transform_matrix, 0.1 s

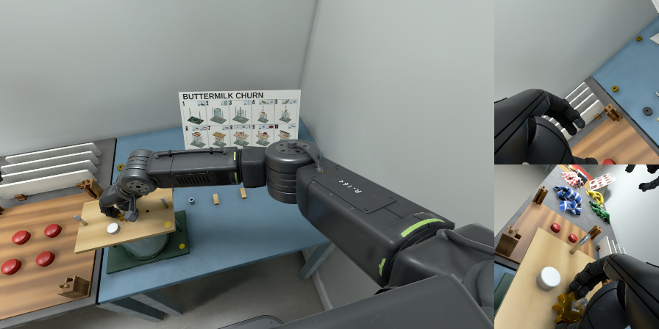R 466 219 192, -1 5 -100, 34 94 4, 40, tips 13 14 104, 20 66 105, 5 66 105, -9 34 53, -18 33 48. L 510 435 332, -5 -4 -100, -100 1 5, 35, tips 13 -15 105, 20 -63 105, 6 -63 105, -8 -34 55, -18 -33 50. Base. Camera 127 -16 739, 60 -16 -79, -25 -97 0
right matrix: -0.940 0.340 -0.009 0.466 0.340 0.939 0.045 0.219 0.024 0.039 -0.999 0.192; gripper: 0.040; thumb: 0.013 0.014 0.104; index: 0.020 0.066 0.105; middle: 0.005 0.066 0.105; ring: -0.009 0.034 0.053; little: -0.018 0.033 0.048
left matrix: -0.003 -0.999 -0.053 0.510 -0.999 0.006 -0.042 0.435 0.042 0.052 -0.998 0.332; gripper: 0.035; thumb: 0.013 -0.015 0.105; index: 0.020 -0.063 0.105; middle: 0.006 -0.063 0.105; ring: -0.008 -0.034 0.055; little: -0.018 -0.033 0.050
base: 0.000 0.000 0.000

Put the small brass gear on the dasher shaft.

right matrix: -0.940 0.340 -0.009 0.466 0.340 0.939 0.046 0.219 0.024 0.040 -0.999 0.192; gripper: 0.048; thumb: 0.013 0.008 0.104; index: 0.020 0.069 0.105; middle: 0.005 0.069 0.105; ring: -0.009 0.034 0.055
left matrix: -0.003 -0.999 -0.053 0.510 -0.999 0.006 -0.040 0.435 0.041 0.052 -0.998 0.332; little: -0.017 -0.033 0.049
